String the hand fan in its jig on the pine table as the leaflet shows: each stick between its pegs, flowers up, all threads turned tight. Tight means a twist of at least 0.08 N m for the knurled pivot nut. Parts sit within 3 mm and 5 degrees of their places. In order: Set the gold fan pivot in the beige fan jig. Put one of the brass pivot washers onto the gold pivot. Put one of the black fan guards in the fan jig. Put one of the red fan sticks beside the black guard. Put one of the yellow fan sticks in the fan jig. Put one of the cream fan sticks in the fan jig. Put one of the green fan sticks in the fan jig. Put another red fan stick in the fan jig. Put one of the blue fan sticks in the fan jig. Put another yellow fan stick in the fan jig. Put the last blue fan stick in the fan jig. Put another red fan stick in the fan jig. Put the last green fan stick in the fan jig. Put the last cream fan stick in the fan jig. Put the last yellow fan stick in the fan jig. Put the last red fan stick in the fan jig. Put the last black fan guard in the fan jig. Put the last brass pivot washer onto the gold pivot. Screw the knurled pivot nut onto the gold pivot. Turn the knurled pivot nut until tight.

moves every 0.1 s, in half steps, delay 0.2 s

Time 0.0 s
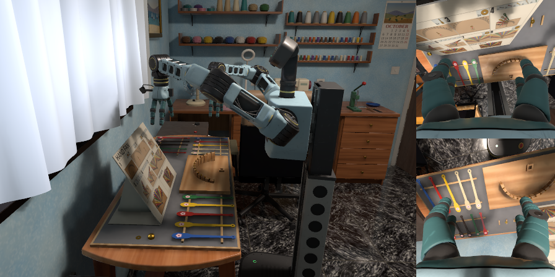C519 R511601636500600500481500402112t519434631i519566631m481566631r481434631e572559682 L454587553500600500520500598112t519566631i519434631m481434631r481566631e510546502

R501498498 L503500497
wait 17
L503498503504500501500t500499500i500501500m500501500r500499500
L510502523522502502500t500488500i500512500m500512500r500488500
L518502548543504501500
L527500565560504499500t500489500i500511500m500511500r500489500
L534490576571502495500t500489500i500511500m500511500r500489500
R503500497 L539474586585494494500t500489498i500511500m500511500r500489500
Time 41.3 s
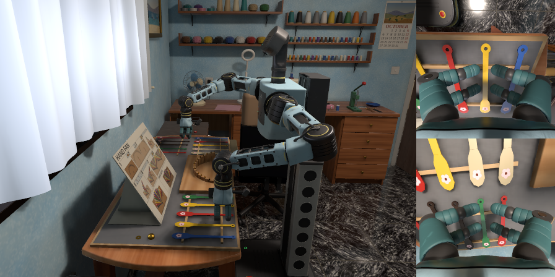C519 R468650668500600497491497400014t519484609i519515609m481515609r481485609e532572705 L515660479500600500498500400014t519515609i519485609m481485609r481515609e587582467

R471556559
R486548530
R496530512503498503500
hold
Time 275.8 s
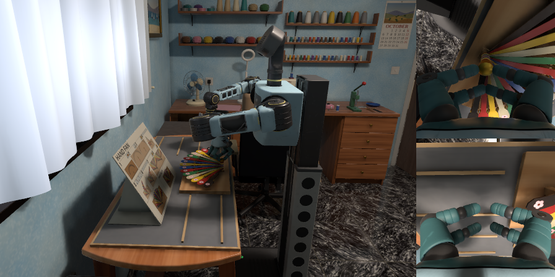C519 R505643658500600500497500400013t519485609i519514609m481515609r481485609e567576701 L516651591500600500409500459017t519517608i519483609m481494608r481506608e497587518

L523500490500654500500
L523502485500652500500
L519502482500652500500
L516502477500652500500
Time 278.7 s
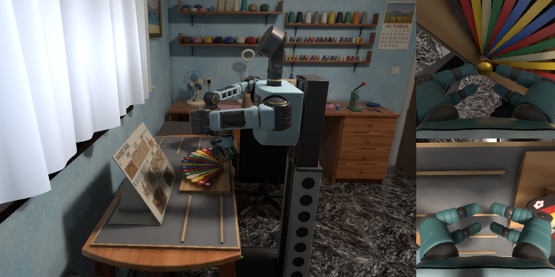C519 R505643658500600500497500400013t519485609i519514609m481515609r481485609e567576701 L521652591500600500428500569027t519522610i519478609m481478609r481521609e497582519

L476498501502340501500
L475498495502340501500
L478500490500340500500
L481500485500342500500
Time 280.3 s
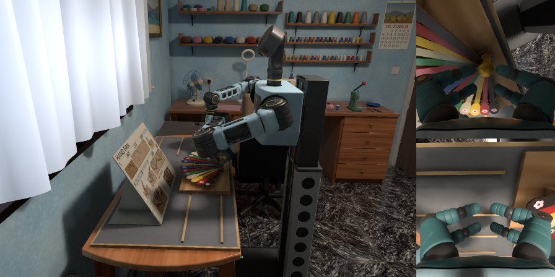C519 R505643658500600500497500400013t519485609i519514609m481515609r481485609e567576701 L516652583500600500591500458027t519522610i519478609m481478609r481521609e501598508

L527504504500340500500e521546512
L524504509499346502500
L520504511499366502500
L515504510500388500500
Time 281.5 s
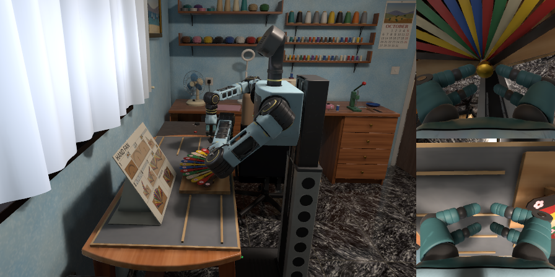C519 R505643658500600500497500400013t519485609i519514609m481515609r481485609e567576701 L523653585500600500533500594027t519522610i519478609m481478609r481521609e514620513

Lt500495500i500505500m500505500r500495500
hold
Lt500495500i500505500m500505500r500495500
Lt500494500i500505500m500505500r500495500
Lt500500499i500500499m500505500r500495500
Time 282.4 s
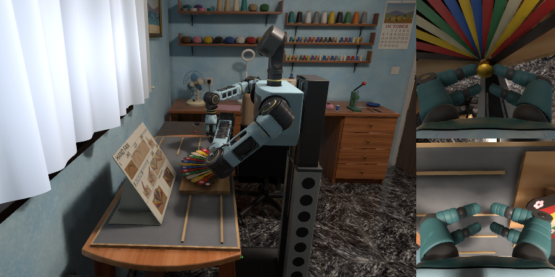C519 R505643658500600500497500400013t519485609i519514609m481515609r481485609e567576701 L523653585500600500534500594020t519517610i519481610m481487609r481513609e514620513

Lm500505500r500495500
Lm500505500r500495500
Lt500496498i500505497m500504497r500497497
Lt500493495i500511493m500508492r500493492
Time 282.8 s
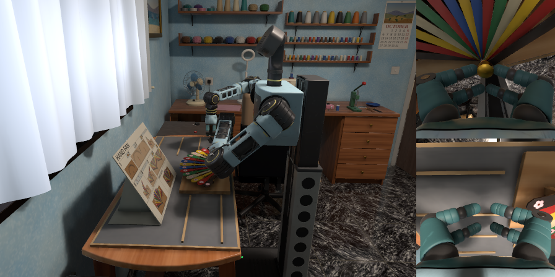C519 R505643658500600500497500400013t519485609i519514609m481515609r481485609e567576701 L523653585500600500534500594020t519517609i519481609m481493609r481507609e514620513

Lt500490493i500515490m500512488r500489488
L501500498500506500500m500511490r500489490
L501500496500518500500i500514491
L499500494500532500500
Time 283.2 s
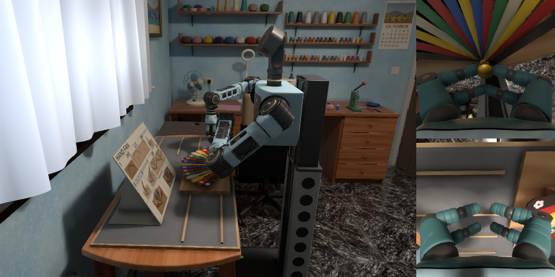C519 R505643658500600500497500400013t519485609i519514609m481515609r481485609e567576701 L523653585500600500534500594016t519515608i519484608m481495607r481505607e514620513

L499500492502540501500
L499500492502546501500
L496500492502546501500
L498500493500542500500
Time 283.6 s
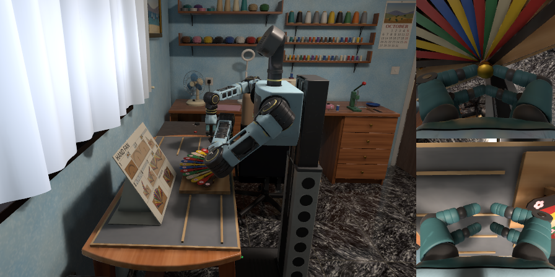C519 R505643658500600500497500400013t519485609i519514609m481515609r481485609e567576701 L523653585500600500548500588015t519515608i519484608m481495607r481505607e513619512

L499500494500528500500
hold
hold
L501498498
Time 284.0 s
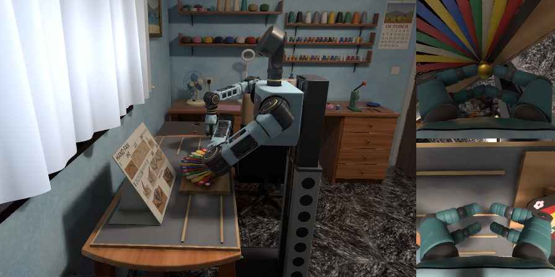C519 R505643658500600500497500400013t519485609i519514609m481515609r481485609e567576701 L522653584500600500566500575015t519515608i519484608m481495607r481505607e511617510

hold
hold
L500498497500514500500
L498498496500530500500e481474495
L497500495500542500500e471460492
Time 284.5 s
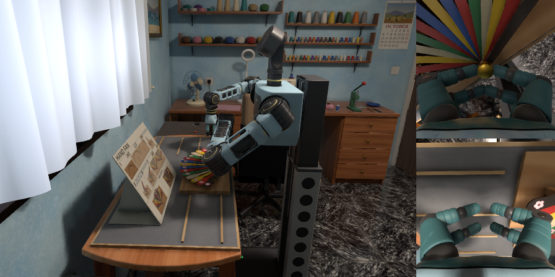C519 R505643658500600500497500400013t519485609i519514609m481515609r481485609e567576701 L522653584500600500566500575015t519515608i519484608m481495607r481505607e511617510

L495498493500546500500
L495498493500546500500
L495498493500544500500
L497498495500532500500
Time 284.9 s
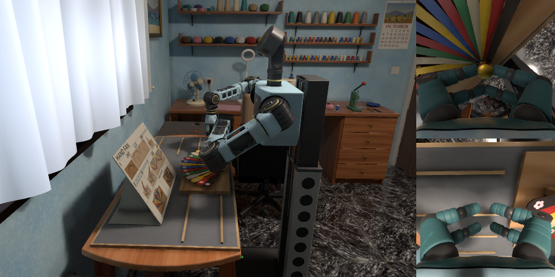C519 R505643658500600500497500400013t519485609i519514609m481515609r481485609e567576701 L521653583500600500581500559015t519515608i519484608m481495607r481505607e508613510

hold
hold
hold
hold
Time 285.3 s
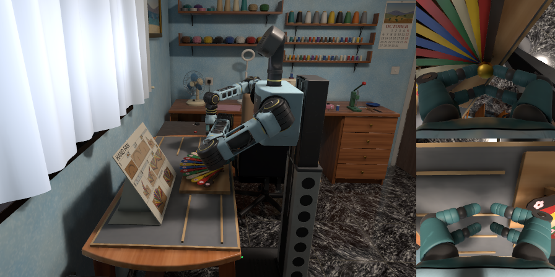C519 R505643658500600500497500400013t519485609i519514609m481515609r481485609e567576701 L520653583500600500589500545015t519515608i519484608m481495607r481505607e506610509

L500500497500514500500
L498500496500528500500
L497500495500540500500
L495498496500546500500e488478496
L494498498500548500500
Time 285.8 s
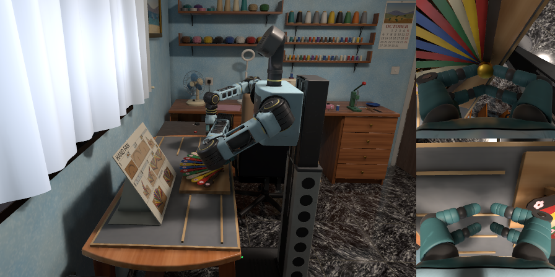C519 R505643658500600500497500400013t519485609i519514609m481515609r481485609e567576701 L520653583500600500593500537015t519515608i519484608m481495607r481505607e506609508

L494498498500544500500
L497500497500532500500
hold
hold
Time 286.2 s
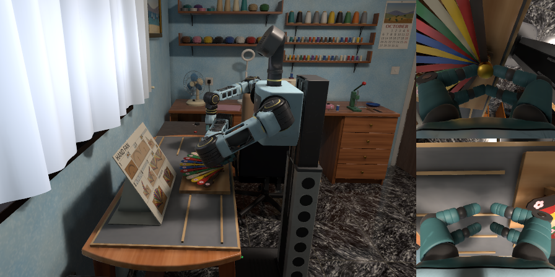C519 R505643658500600500497500400013t519485609i519514609m481515609r481485609e567576701 L519653582500600500599500513015t519515608i519484608m481495607r481505607e504606508

L501498498
hold
hold
L498498499500512500500
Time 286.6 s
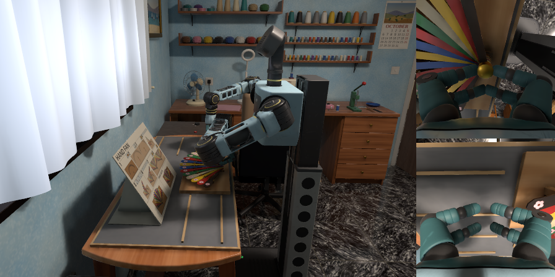C519 R505643658500600500497500400013t519485609i519514609m481515609r481485609e567576701 L519653582500600500600500508015t519515608i519484608m481495607r481505607e504606508

L497498497502524501500
L496498499502534501500
L496498499500536500500
L498500499500526500500
Lt500492496i500514490
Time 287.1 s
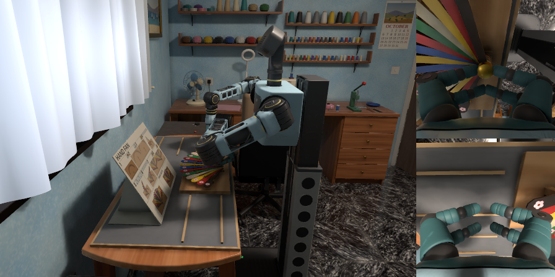C519 R505643658500600500497500400013t519485609i519514609m481515609r481485609e567576701 L518653582500600500600501497015t519515608i519484608m481495607r481505607e504605508

L501498498
hold
L501498498500502500500
hold
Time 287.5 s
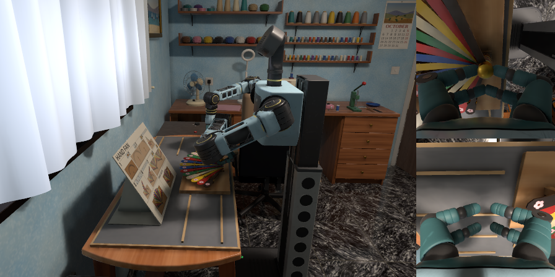C519 R505643658500600500497500400013t519485609i519514609m481515609r481485609e567576701 L518653582500600500599500488016t519516608i519484608m481495607r481505607e503604508

hold
L503500500500492500500
L504500498500482500500
L506500499500474500500
L507498498500472500500
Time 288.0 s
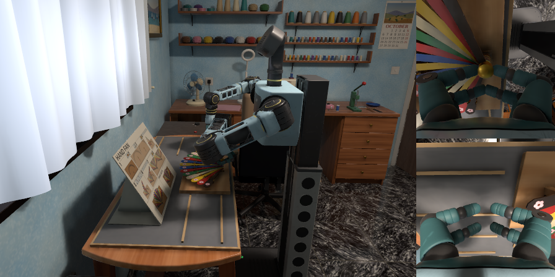C519 R505643658500600500497500400013t519485609i519514609m481515609r481485609e567576701 L518653582500600500600500491015t519516608i519484608m481495607r481505607e503605508

L504498498500480500500
hold
hold
hold
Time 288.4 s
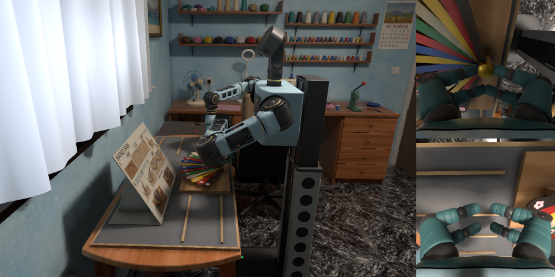C519 R505643658500600500497500400013t519485609i519514609m481515609r481485609e567576701 L518653582500600500600500503015t519516608i519484608m481495607r481505607e504606508

hold
Lt500495497i500507495m500506496r500494496
Lt500500501i500500501m500499500r500499500
Lt500502500i500498500m500498500r500502500
Lt500504500i500496500m500496500r500504500
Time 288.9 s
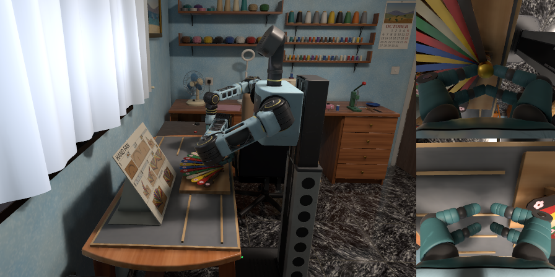C519 R505643658500600500497500400013t519485609i519514609m481515609r481485609e567576701 L518653582500600500600500504015t519516608i519484608m481495607r481505607e504606508

Lt500509500i500491500m500485500r500516500
Lt500513503i500488503m500482502r500518502
Lt500507502i500493502m500485503r500516503
Lt500502501i500498501m500491502
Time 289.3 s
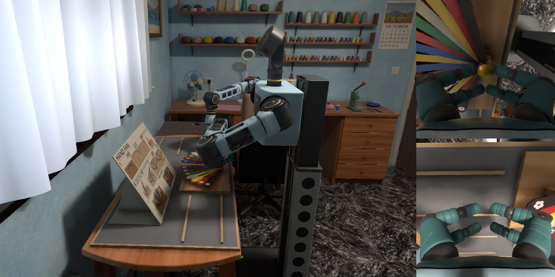C519 R505643658500600500497500400013t519485609i519514609m481515609r481485609e567576701 L518653582500600500600500504024t519520609i519480609m481490608r481510608e504606508

hold
hold
L503490497
L502470494
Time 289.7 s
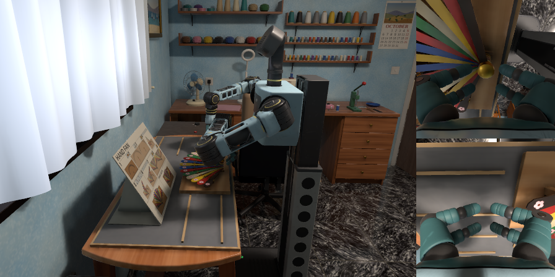C519 R505643658500600500497500400013t519485609i519514609m481515609r481485609e567576701 L518653582500600500600500504037t519527611i519473611m481475610r481525610e504606508

L499452476
L492442447500502500500e488456452
L487450415500510500500e492442414
L481466387500520500500e508440383
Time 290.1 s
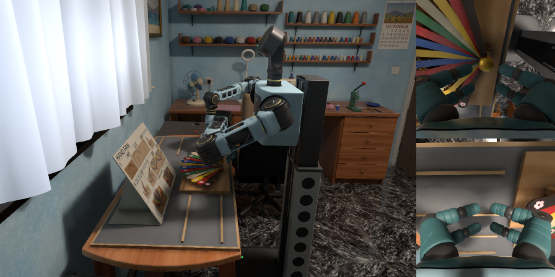C519 R505643658500600500497500400013t519485609i519514609m481515609r481485609e567576701 L518648581500600500600500504037t519526611i519474611m481474610r481526610e504605507

L478482371500528500500
L479492364498534499500
L478496361498536499500
L477498360498536499500
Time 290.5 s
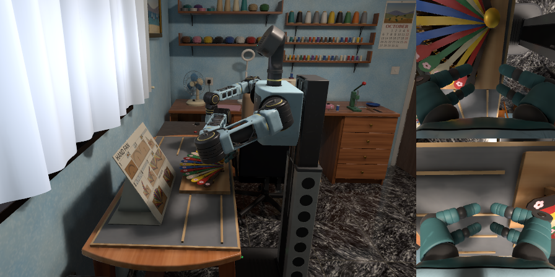C519 R505643658500600500497500400013t519485609i519514609m481515609r481485609e567576701 L515643564499600501600501493037t519526611i519474611m481474610r481526610e504596491

L477498360497536500500
L477500360497536500500
L477500360497538500500
L477500360498538499500
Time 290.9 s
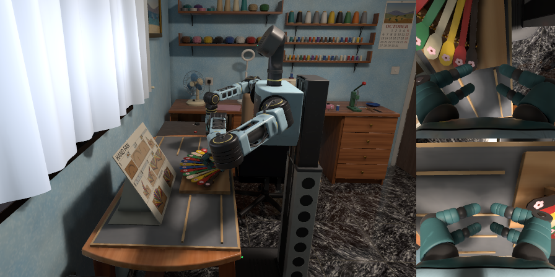C519 R505643658500600500497500400013t519485609i519514609m481515609r481485609e567576701 L511643543500600501597501474037t519526611i519474611m481474610r481526610e516591469

L478500359498538499500
L478500359497536500500
L477500360499536502500
L476500362499536502500
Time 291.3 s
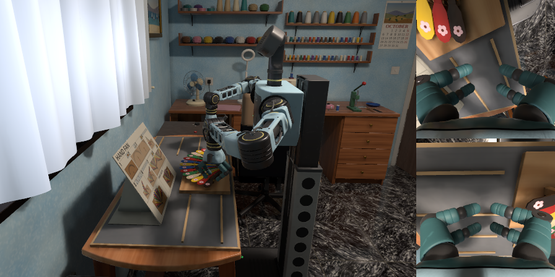C519 R505643658500600500497500400013t519485609i519514609m481515609r481485609e567576701 L507643521500600501589500455037t519526611i519474611m481474610r481526610e536583453

L477500366499536502500
L478498371497534500500
L481498387497528500500
L486498409497520500500
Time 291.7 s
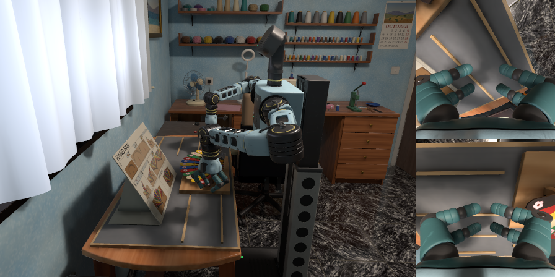C519 R505643658500600500497500400013t519485609i519514609m481515609r481485609e567576701 L503643497500600501577501436037t519526611i519474611m481474610r481526610e559575446

L492500437
L495500465
hold
hold
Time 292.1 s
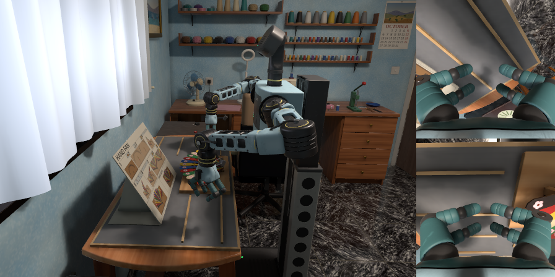C519 R505643658500600500497500400013t519485609i519514609m481515609r481485609e567576701 L501643486500600500572500430037t519526611i519474611m481474610r481526610e564572446

L501498498500500500500
L503498500
hold
hold
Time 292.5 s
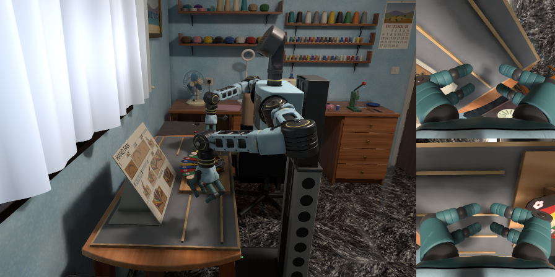C519 R505643658500600500497500400013t519485609i519514609m481515609r481485609e567576701 L500643484500600500571500430037t519526611i519474611m481474610r481526610e565572446

hold
hold
hold
hold
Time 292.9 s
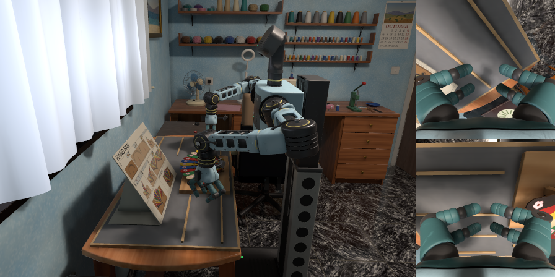C519 R505643658500600500497500400013t519485609i519514609m481515609r481485609e567576701 L500643484500600500571500430037t519526611i519474611m481474610r481526610e565572446

done
